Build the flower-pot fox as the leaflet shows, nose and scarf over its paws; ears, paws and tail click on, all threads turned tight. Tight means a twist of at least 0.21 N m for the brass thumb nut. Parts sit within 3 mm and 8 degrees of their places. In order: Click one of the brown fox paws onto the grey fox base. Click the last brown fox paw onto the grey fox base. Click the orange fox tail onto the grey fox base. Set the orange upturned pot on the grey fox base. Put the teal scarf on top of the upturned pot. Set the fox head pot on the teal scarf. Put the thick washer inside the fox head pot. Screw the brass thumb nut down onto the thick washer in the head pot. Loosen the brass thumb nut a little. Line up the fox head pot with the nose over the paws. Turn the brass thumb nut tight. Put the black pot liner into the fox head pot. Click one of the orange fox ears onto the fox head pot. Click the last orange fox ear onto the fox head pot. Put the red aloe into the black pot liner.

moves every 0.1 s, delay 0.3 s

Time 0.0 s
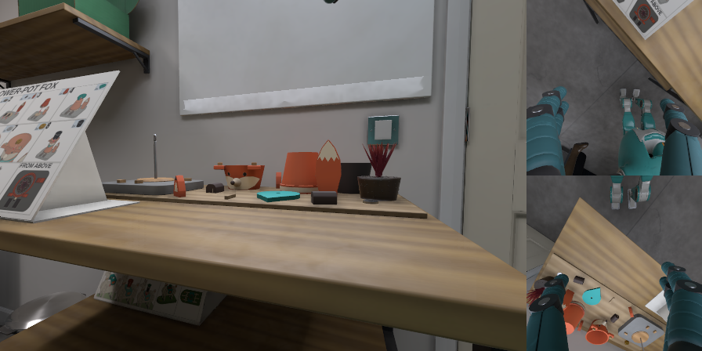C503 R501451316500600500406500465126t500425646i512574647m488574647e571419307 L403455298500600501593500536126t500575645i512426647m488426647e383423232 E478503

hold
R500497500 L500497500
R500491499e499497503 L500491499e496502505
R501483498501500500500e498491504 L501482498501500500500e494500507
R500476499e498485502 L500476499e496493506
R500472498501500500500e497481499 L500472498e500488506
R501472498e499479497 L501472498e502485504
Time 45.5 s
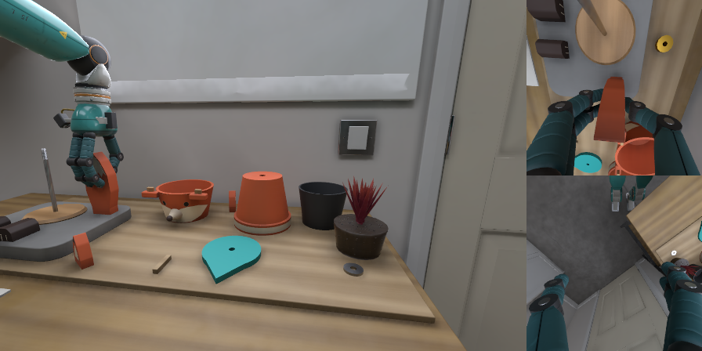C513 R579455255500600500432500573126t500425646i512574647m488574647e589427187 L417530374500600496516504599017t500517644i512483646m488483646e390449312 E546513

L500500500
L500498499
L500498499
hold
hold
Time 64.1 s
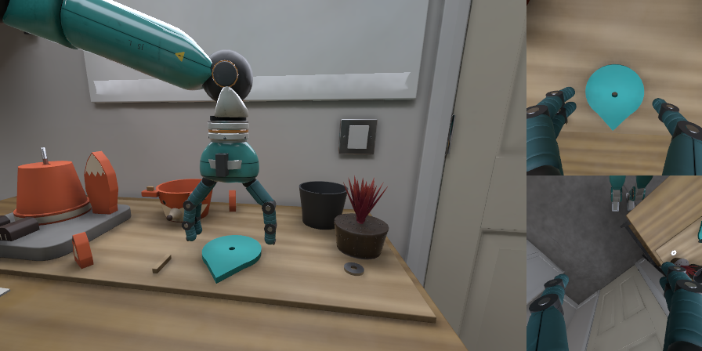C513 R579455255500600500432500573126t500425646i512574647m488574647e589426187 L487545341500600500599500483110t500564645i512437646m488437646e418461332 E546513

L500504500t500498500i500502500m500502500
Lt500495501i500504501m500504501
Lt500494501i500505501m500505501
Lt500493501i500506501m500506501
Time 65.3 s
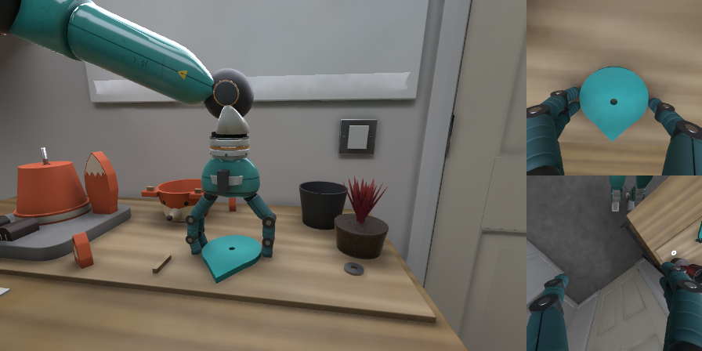C513 R579455255500600500432500573126t500425646i512574647m488574647e589426187 L487550341500600500599500483096t500557646i512445647m488443647e419463332 E546513

Lt500493500i500505500m500506500
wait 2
Lt500492501i500506501m500506501
hold
L499500500
L499491500
L498481501
L490474504
L478473507
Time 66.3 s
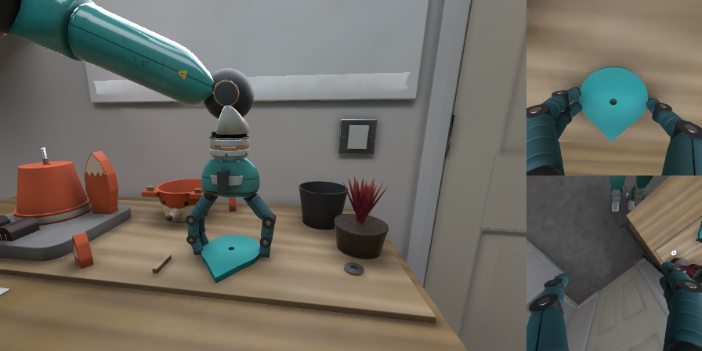C513 R579455255500600500432500573126t500425646i512574647m488574647e589426187 L487550341500600500599500483090t500554646i512447647m488447647e419463332 E546513

L465471510
L456470513
L451470515
L450471515
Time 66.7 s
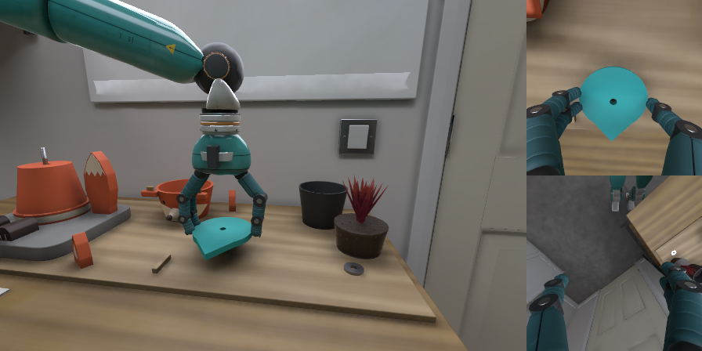C513 R579455255500600500432500573126t500425646i512574647m488574647e589426187 L482540343500600500599500483090t500554646i512447647m488447647e413459329 E546513

L450471515
L450471515
L450471516
L449471516e480496476
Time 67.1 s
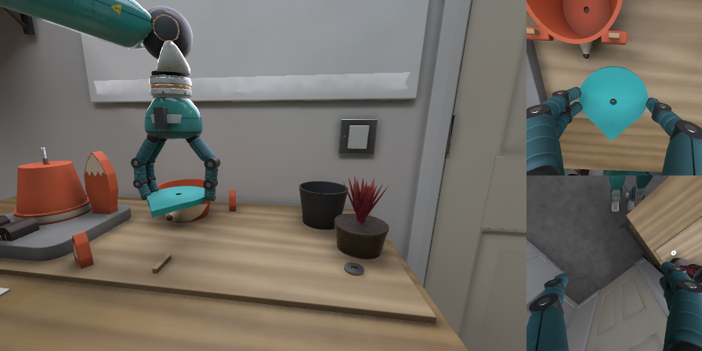C513 R579455255500600500432500573126t500425646i512574647m488574647e589426187 L460526350500600500599500483090t500554646i512447647m488447647e394450315 E546513

L449474515
L448477516
L446482516
L445487516
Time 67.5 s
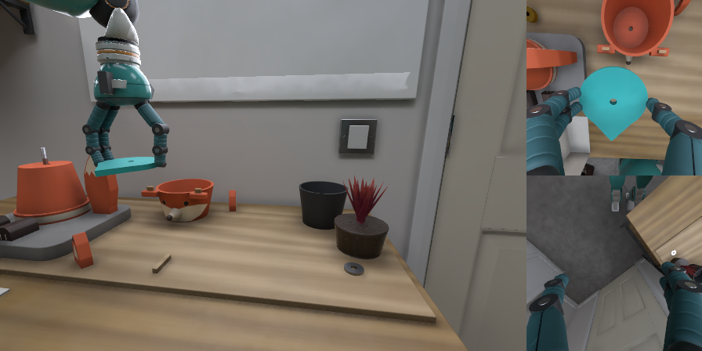C513 R579455255500600500432500573126t500425646i512574647m488574647e590426187 L438513357500600500599500483090t500554646i512447647m488447647e384447304 E546513

L444492517
L446495517e496503496
L453498514
L462501511
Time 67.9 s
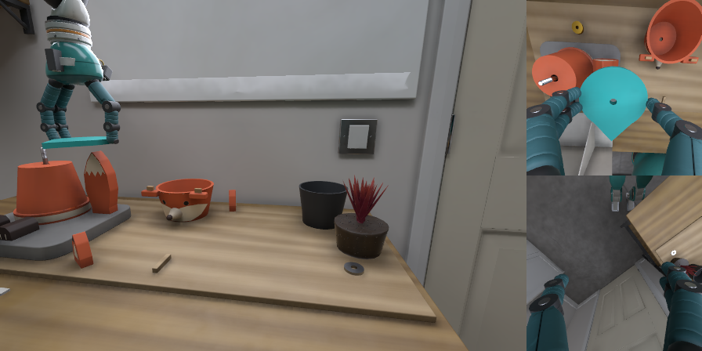C513 R579455255500600500432500573126t500425646i512574647m488574647e589426187 L414506365501600500599499483090t500554646i512447647m488447647e380446298 E546513

L474504507
L486506505
L494505502
hold
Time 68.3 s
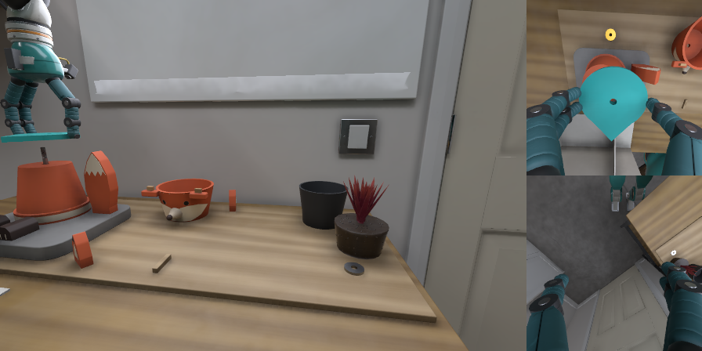C513 R579455255500600500432500573126t500425646i512574647m488574647e590426187 L397505370501600500599499483090t500554646i512447647m488447647e380447297 E546513

hold
hold
L501503500
L502506500
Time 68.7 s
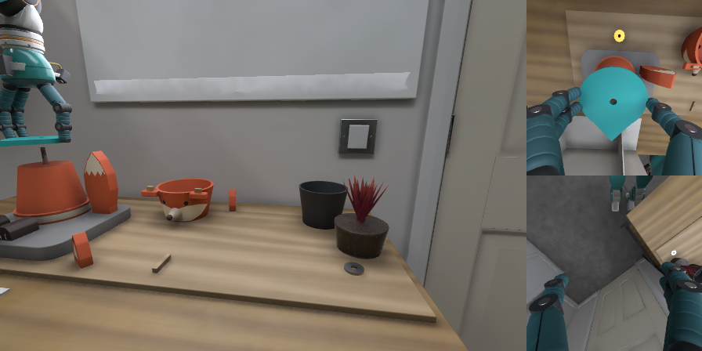C513 R579455255500600500432500573126t500425646i512574647m488574647e589426187 L393507371500600500599500483090t500554646i512447647m488447647e380447298 E546513

L502506500
L501506500
L500508500
L500509500
